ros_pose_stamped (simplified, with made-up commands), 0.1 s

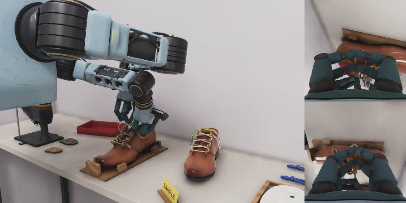R 482 12 143, -1 17 -98, 100 5 -1, 0, tips 19 -6 130, 19 7 130, -19 6 130, -19 -7 130. L 493 -89 114, 46 29 -84, -88 2 -47, 0, tips 19 5 108, 19 -4 109, -19 -5 109, -19 5 109. Base. Camera -231 -683 396, 77 61 -18, 62 -79 -2
right_pose: {position: {x: 0.4819, y: 0.0115, z: 0.1434}, orientation: {x: -0.689, y: -0.720, z: -0.058, w: 0.065}}
right_gripper: {position: 0.0000}
right_thumb: {thumb_x: 0.0186, thumb_y: -0.0063, thumb_z: 0.1302}
right_index: {index_x: 0.0186, index_y: 0.0068, index_z: 0.1301}
right_middle: {middle_x: -0.0186, middle_y: 0.0059, middle_z: 0.1303}
right_ring: {ring_x: -0.0186, ring_y: -0.0073, ring_z: 0.1303}
left_pose: {position: {x: 0.4926, y: -0.0886, z: 0.1136}, orientation: {x: -0.697, y: 0.659, z: -0.070, w: 0.275}}
left_gripper: {position: 0.0000}
left_thumb: {thumb_x: 0.0186, thumb_y: 0.0047, thumb_z: 0.1076}
left_index: {index_x: 0.0186, index_y: -0.0044, index_z: 0.1087}
left_middle: {middle_x: -0.0186, middle_y: -0.0050, middle_z: 0.1088}
left_ring: {ring_x: -0.0186, ring_y: 0.0053, ring_z: 0.1088}
base: {forward: 0.0000, left: 0.0000, turn_left: 0.000}

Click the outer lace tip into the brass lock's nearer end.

right_pose: {position: {x: 0.4820, y: 0.0107, z: 0.1428}, orientation: {x: -0.689, y: -0.720, z: -0.058, w: 0.065}}
right_gripper: {position: 0.0003}
right_thumb: {thumb_x: 0.0186, thumb_y: -0.0041, thumb_z: 0.1302}
right_index: {index_x: 0.0186, index_y: 0.0035, index_z: 0.1287}
right_middle: {middle_x: -0.0186, middle_y: 0.0026, middle_z: 0.1289}
right_ring: {ring_x: -0.0186, ring_y: -0.0041, ring_z: 0.1287}
left_pose: {position: {x: 0.4930, y: -0.0865, z: 0.1133}, orientation: {x: -0.697, y: 0.659, z: -0.070, w: 0.275}}
left_gripper: {position: 0.0005}
left_thumb: {thumb_x: 0.0186, thumb_y: -0.0066, thumb_z: 0.0973}
left_index: {index_x: 0.0186, index_y: 0.0144, index_z: 0.0899}
left_middle: {middle_x: -0.0186, middle_y: 0.0137, middle_z: 0.0899}
left_ring: {ring_x: -0.0186, ring_y: -0.0132, ring_z: 0.0900}
